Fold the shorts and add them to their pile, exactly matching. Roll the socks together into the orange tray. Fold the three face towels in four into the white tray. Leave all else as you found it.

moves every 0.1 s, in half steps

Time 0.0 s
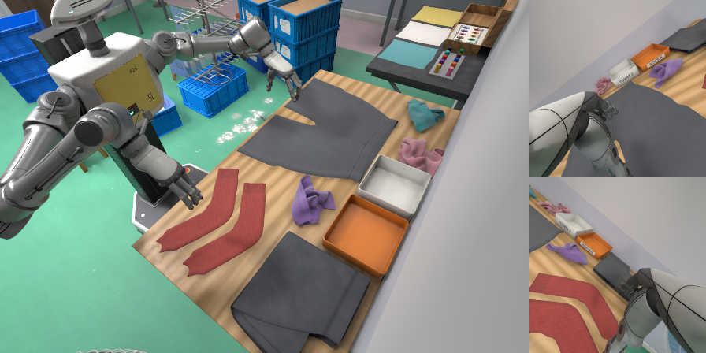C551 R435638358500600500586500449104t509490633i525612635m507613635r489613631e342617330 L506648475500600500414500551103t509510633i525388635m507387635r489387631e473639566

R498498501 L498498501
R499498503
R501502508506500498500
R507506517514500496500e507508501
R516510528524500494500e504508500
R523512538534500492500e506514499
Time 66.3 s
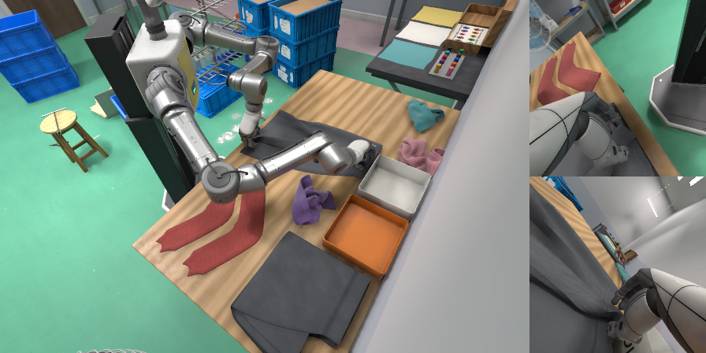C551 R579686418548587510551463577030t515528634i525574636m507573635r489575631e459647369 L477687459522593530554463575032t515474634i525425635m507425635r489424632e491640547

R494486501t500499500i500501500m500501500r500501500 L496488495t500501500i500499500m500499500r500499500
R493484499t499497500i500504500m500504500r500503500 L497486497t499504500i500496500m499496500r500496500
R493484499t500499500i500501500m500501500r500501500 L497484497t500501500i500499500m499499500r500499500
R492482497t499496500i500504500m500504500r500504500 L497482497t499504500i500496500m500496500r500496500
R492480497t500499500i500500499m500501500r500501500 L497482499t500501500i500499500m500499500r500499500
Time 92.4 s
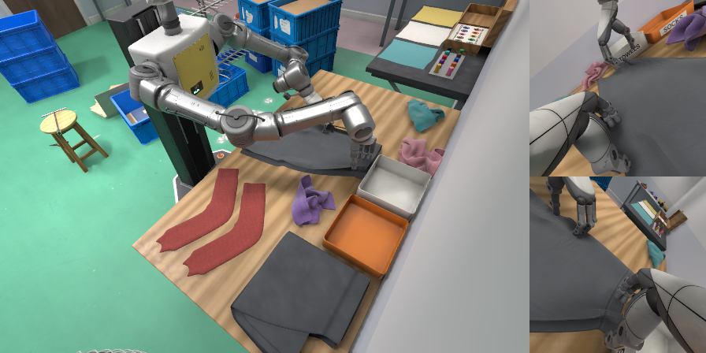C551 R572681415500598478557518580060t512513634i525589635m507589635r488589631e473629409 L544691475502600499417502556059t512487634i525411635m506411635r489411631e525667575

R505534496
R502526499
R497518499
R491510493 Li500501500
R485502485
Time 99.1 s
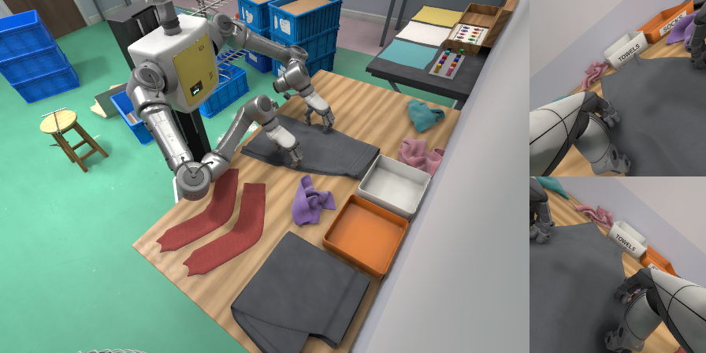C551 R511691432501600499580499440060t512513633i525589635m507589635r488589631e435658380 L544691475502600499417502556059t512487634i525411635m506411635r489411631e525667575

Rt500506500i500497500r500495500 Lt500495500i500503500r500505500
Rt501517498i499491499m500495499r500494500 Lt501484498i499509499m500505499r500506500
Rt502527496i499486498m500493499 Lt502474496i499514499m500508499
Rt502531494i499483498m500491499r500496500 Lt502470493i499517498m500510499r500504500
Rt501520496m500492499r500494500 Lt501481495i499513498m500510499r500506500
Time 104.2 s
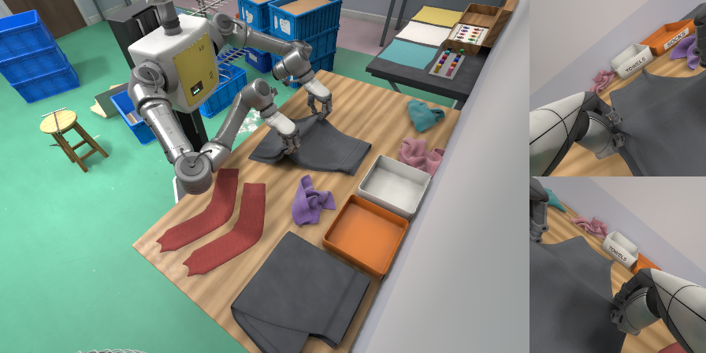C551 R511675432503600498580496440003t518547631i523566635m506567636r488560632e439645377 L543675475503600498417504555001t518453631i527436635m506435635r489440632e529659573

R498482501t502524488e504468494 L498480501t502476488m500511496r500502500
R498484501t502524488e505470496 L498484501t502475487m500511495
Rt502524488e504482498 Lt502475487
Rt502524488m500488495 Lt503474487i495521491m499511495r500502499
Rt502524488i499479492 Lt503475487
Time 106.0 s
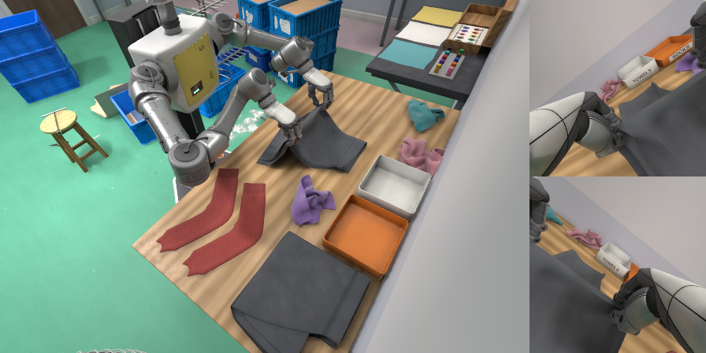C551 R513664431510599493581488442003t518547631i525565636m507567636r488559632e440630375 L544664474510599493418512555000t518453632i524436636m507436636r489442631e531654572

R507456497494496492500t503525487 L502456499493500490500t503474486i498523490
R507454497493498490500t503525487 L502454499493500490500t503474486
R507452495493498488500t502525487 L502454499493500490500t503473486
R507454495493498488500t502525487 L502454499493500490500t503472486i492519492m499513494
R508456494493498490500t502525487 L504456498493500490500t503472486
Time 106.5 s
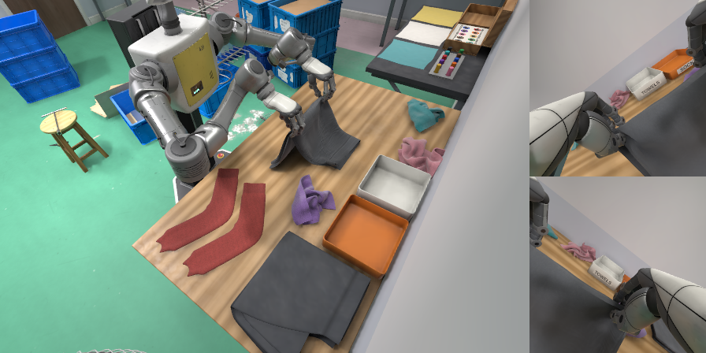C551 R516653429519597487580477445003t518547631i525565636m507567636r488559632e441625374 L546653474519597487419523554000t518453632i529438636m506436636r489443632e533650571

R508456494493496490500t502525487 L506456498493500490500t503472486i492519492
R510456493493496488500t502525487e498472496 L506456498493498488500t503472486i494521491r500501500
R514454492492496486500t502525487e498474496 L507454497492498486500t503472486r500501500
R518452490492496486500t502525487 L509452496492498486500t503471485
R519448489492496486500t502525487 L513448494492496486500t503471485m500513494
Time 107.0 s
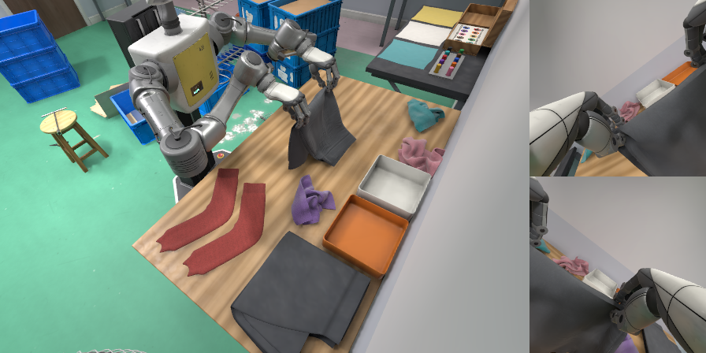C551 R521641427530594482579465450003t518547631i525565636m507567636r488559632e440619374 L549641472530594481422535551000t518454632i530439636m506437636r489443632e534646570

R521448489492496486500t502525487 L514448492492496486500t503471485
R523448488491496484500t502525487 L516448491491496484500t503471485e507476491
R522446486490496482500t502525487 L516446491490496482500t503471485
R522446486490494482500t502525487 L516448491491496484500t503471485
R524448485491494484500t502525487e492484497 L516448491491494484500t503471485
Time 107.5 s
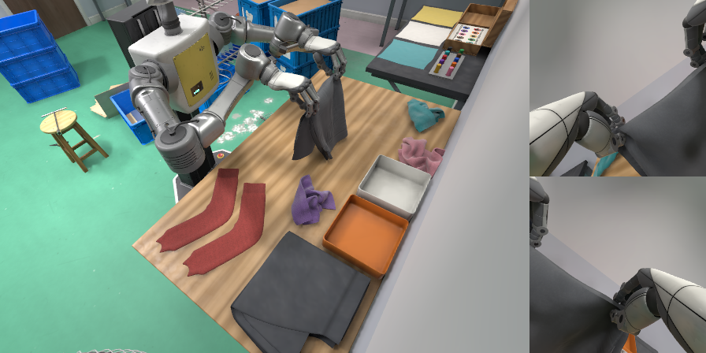C551 R528627423543587476575451457003t518548631i525565636m507567636r488559632e439614373 L554628470543587476425549545000t518454632i530439636m507436636r489444632e536640567

R524450485491496484500t502525487e496482500 L516450491491494484500t503471485
R523452488491496484500t502525487e494484496 L516450491491494484500t503471485
R521454489491496484500t502525487e500504500 L517454493490496487500t503471486
R521458489492496486500t502525487e502512499 L514458492492496486500t503471486
R519462489494496487500t502524487 L515462494493496488500t503471485r500502499
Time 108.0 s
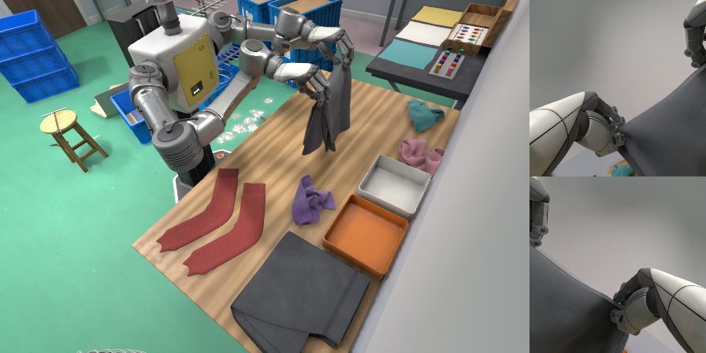C551 R535616419554579471570439463003t518548631i525566636m507567636r488559632e438612373 L559616467554579472430561537000t518453633i530439636m507436637r489444632e537636564

R518466490495496489500t502524487 L513466494493496488500t503471485
R512470493493496490500t502524487 L509470496493496490500t503471485
R508476494494498492500t502524488 L506476498494498492500t503471485
R506484498t502524488 L502484499498498494500t503471485
Rt502524488 L500492500t503471485
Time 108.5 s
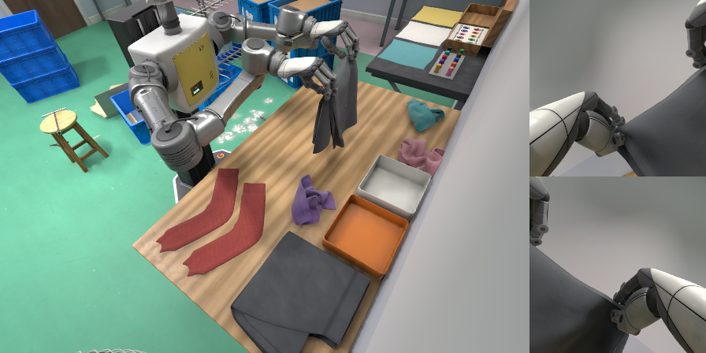C551 R539610418559575470567433467002t518548631i525566636m507567636r488559632e438611373 L562610466560574470434567533000t518453632i530439636m507436637r489444631e537634562

R498496501t502524488 Lt503471485
Rt502524488 Lt503471485
Rt502524488 Lt503471485
Rt502524487 Lt503471485
Rt502524487 Lt503471485
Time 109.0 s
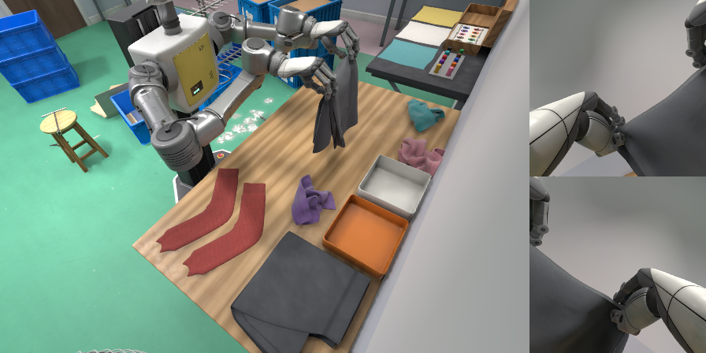C551 R538610417560575470567433467002t518548631i525566636m507567636r488559632e438611373 L562610465560574471434567533000t518453632i530439636m507436637r489444631e537634562

R497498503t502524488 Lt503471485
Rt502524488 Lt503471485
Rt502524488 Lt503471485
Rt502524488 Lt503471485
Rt502524488 Lt503471485
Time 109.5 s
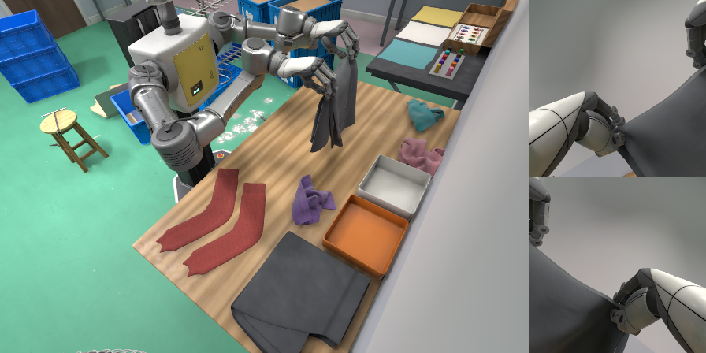C551 R538610418560575470567433467002t518548631i525566636m507567636r488559632e438611373 L562610465560574471434567533000t518453632i530439636m507436637r489444631e537634562

Rt502524487 Lt503471485
Rt502524487 Lt503471485
Rt502524488 Lt503471485
Rt502524488 Lt503471485
Rt502524488 Lt503471485
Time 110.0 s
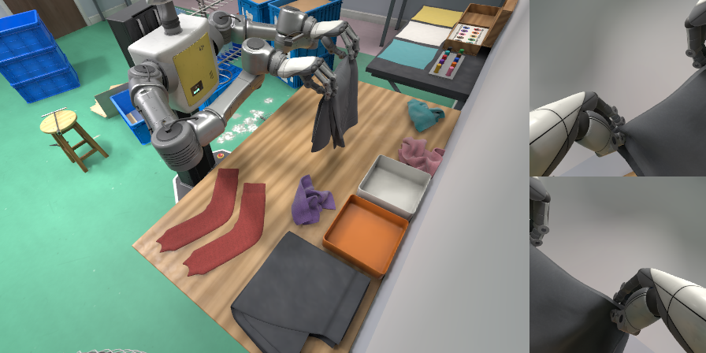C551 R538610418560575470567433467002t518548631i525566636m507567636r488559632e438611373 L562610465560574471434567533000t518453632i530439636m507436637r489444631e537634562

Rt502524488 Lt503471485
Rt502524488 Lt503471485
Rt502524487 Lt503471485
Rt502524487 Lt503471485
Rt502524488 Lt503471485
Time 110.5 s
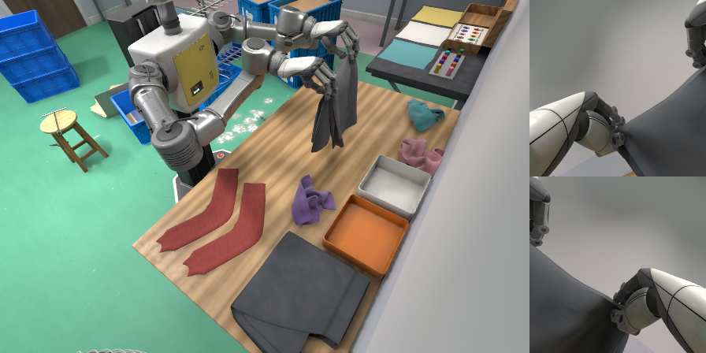C551 R538610418560575470567433467002t518548631i525566636m507567636r488559632e438611373 L562610465560574471434567533000t518453632i530439636m507436637r489444631e537634562

Rt502524488 Lt503471485
Rt502524488 Lt503471485
Rt502524488 Lt503471485
Rt502524488 Lt503471485
Rt502524487 Lt503471485
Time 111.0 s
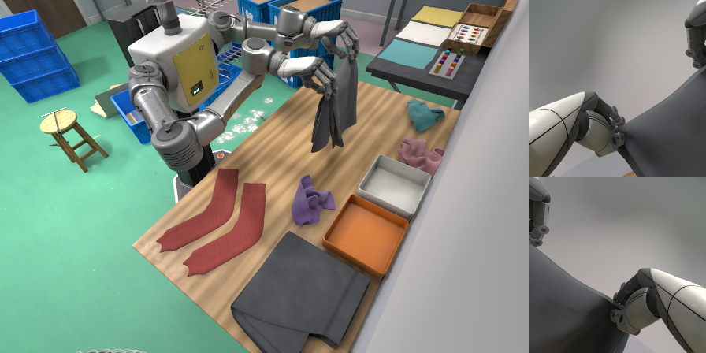C551 R538610418560575470567433467002t518548631i525566636m507567636r488559632e438611373 L562610465560574471434567533000t518453632i530439636m507436637r489444631e537634562

Rt502524487 Lt503471485
Rt502524488 Lt503471485
Rt502524488 Lt503471485 B500497499
Rt502524488 Lt503471485 B500489497
Rt502524488 Lt503471485 B501479495
Rt502524488 Lt503471485 B502469493
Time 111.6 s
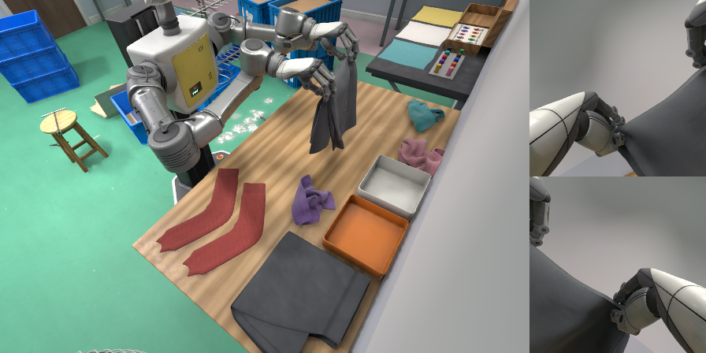C551 R536610414559574469567433466002t518548631i525566636m507567636r488559632e435611369 L560610462560574470434567533000t518453632i530439636m507436637r489444631e536634557

Rt502524487 Lt503471485 B502460491
Rt502524487 Lt503471485 B502451489
Rt502524488 Lt503471485 B502444487
Rt502524488 Lt503471485 B502439486
Rt502524488 Lt503471485 B502434484
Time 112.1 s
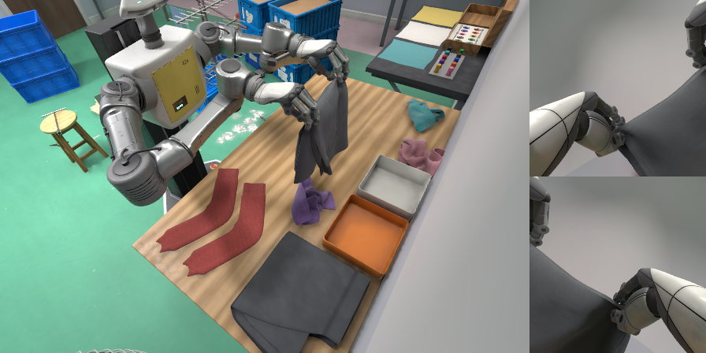C551 R521610384558575467565433464002t518548631i525566636m507567636r488559632e418611344 L547610431559574468435567536000t518453632i530439636m507436637r489444631e527634528

Rt502524488 Lt503471485 B502431483
Rt502524488 Lt503471485 B502428483
Rt502524487 Lt503471485 B502428483
R496496502t502524487 Lt503471485 B502429484
Rt502524488 Lt503471485i491521491 B503432484
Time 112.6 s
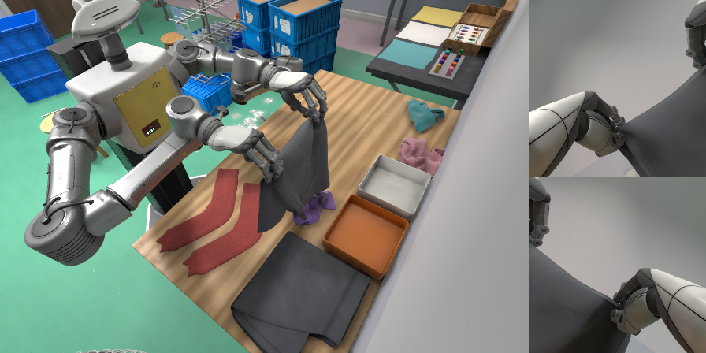C551 R496610343556575464563433460002t518548631i525566636m507567636r488559632e392611310 L525610388557574464438567540000t518453632i530439636m507436637r489444631e511634487

Rt502524488 Lt503471485 B503436485
Rt502524488 Lt503471485r500501500 B502442486
Rt502524488 Lt503472485i495524490m499513494 B501449488
Rt502524487 Lt503472485 B501457489
Rt502524487 Lt503472485 B502465492
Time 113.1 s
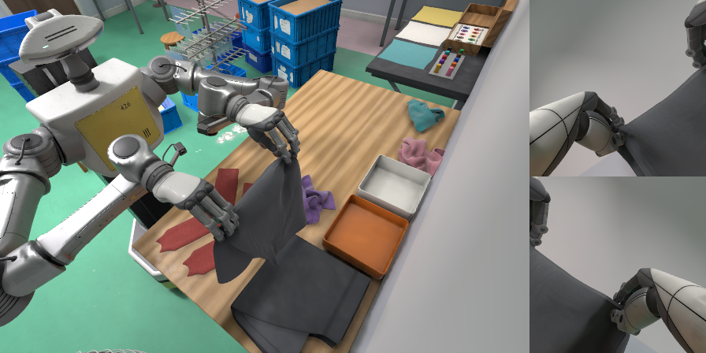C551 R475610312554574461561433457002t518548631i525566636m507567636r488559632e370611284 L506610356555574462440567543000t518453633i529439636m507437636r489445631e497634456

Rt502524487 Lt503471485r500501500 B501474494
Rt502524488 Lt503470485i491520491 B501485496
Rt502524488 Lt503470485
Rt502524488 Lt503470484i493522490m499514493
Rt502524488 Lt503470484
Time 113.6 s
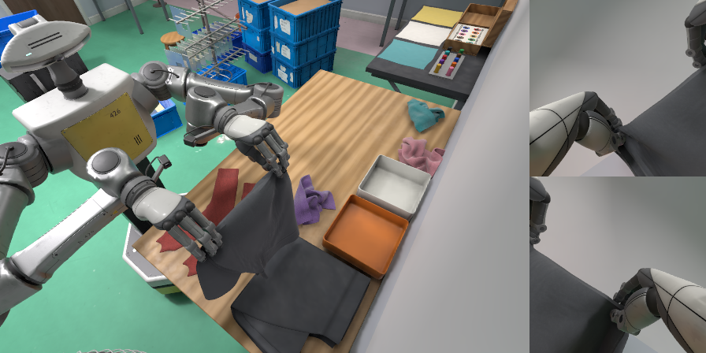C551 R470610305554575460560433456002t518548631i525566636m507567636r488559632e364611278 L501610348554574461440567544000t518453633i521436637m507440636r489446631e494634448

Rt502524487 Lt503470485i500525489
Rt502524487m499486494 Lt503470484m500511495
Rt502524487 Lt503470484
Rt502524488 Lt503470484
Rt502524488 Lt503470484
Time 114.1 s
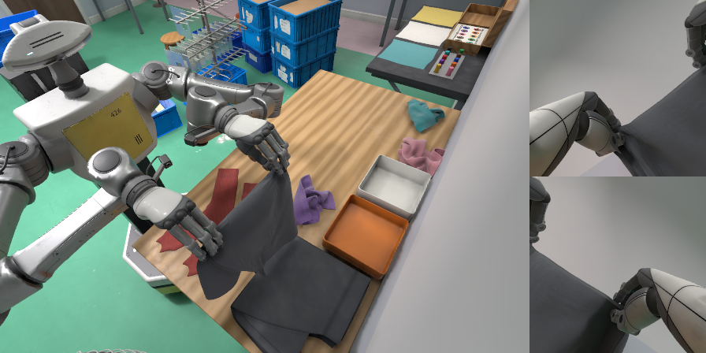C551 R470610305554575460560433456002t518548631i525566636m506567636r488559632e364611278 L501610348554574461440567544000t518453633i521436637m507439636r489446631e494634448

Rt502525488r500499500 Lt503470484
Rt502525487 Lt503470484
Rt502525487i497478491 Lt503470484
Rt502525487 Lt503470484
Rt502525487 Lt503470484
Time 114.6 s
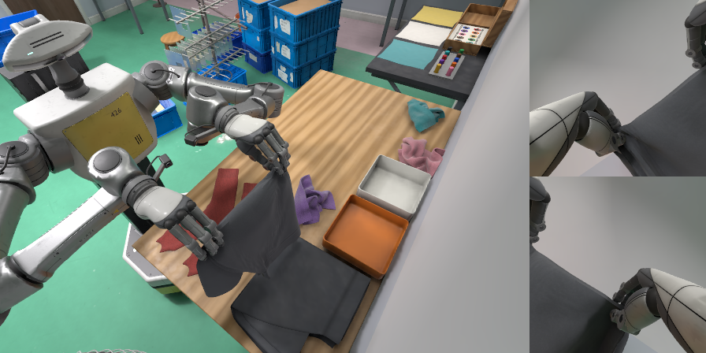C551 R470610305554575460560433456002t518548631i527565636m506567637r488558632e364611278 L502610348554574461440567544000t518453633i521436637m507439636r489446631e494634448

Rt502525487 Lt503470484
Rt502525487 Lt503470484
Rt502525487 Lt503470484
Rt502525487 Lt503470484
Rt502525487 Lt503470484
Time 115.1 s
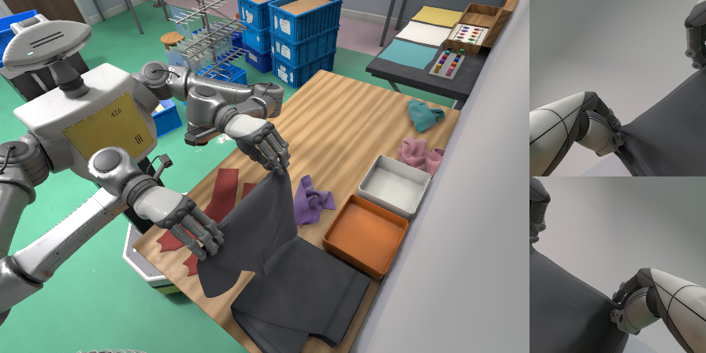C551 R470610305554574460560433456002t518548631i527565636m506567637r488558632e364611278 L502610348554574461440567544000t518453633i521436637m507439636r489446631e494634448

Rt502525487 Lt503470484
Rt502525487 Lt503470484
Rt502525487 Lt503470484
Rt502525487 Lt503470484
Rt502525487 Lt503470484
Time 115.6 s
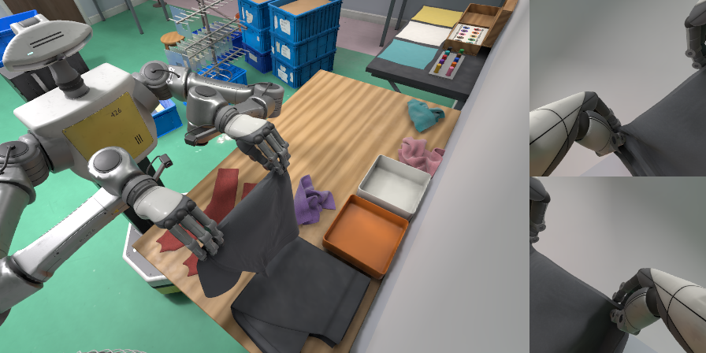C551 R470610305554574460560433456002t518548631i527565636m506567637r488558632e364611278 L502610348554574461440567544000t518453633i521436637m507439636r489446631e494634448

Rt502525487 Lt503470484
Rt502525487 Lt503470484
Rt502525487 Lt503470484
R507498495t502525487 L507498497t503470484
R517498488t502525487 L517498488t503470484
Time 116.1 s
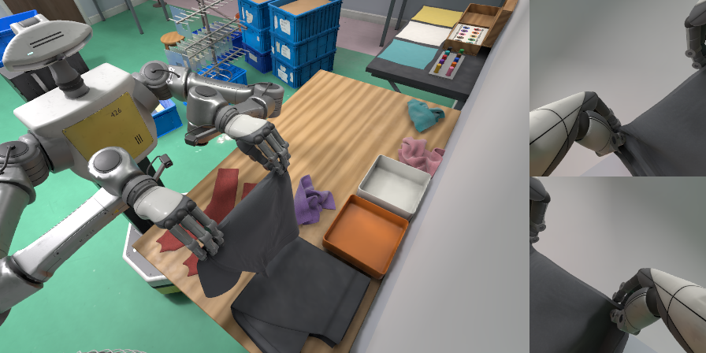C551 R471610305554574460560433456002t518548631i527565636m506567637r488558632e364611278 L502610348554574461440567544000t518453633i521436637m507439636r489446631e494634448

R528500479499500498500t502525487 L531500480499500498500t503470484
R536500473t502525487 L539500474t503470484
R543498468t502525487 L546500471t503470484
R548498466497500497500t502525487e518504505 L550498470497500499500t503470484e499498494
R552498464t502525487 L551496467497500497500t503470484
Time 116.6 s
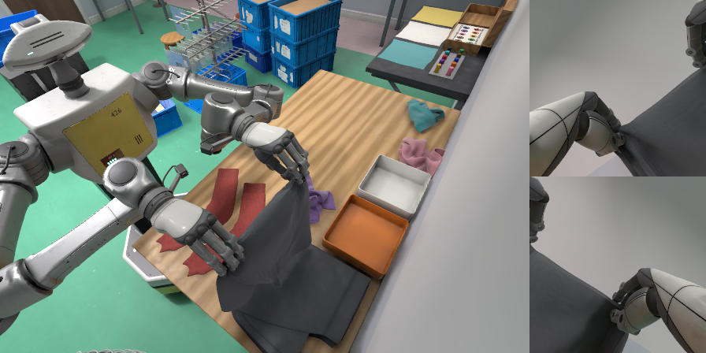C551 R481611297554574460560433456002t518548631i527565636m506567637r488558632e368613279 L513611341555574461440567543000t518453633i521436637m507439636r489446631e493634446

R553498462498498496500t502525487 L555496465t503470484
R551498463498498496500t502525487 L555498465t503470484
R551500463t502525487 L553498466498500496500t503470484
R548500464498500496500t502525487e524504511 L550498470t503470484
R543498468t502525487 L546498471t503470484
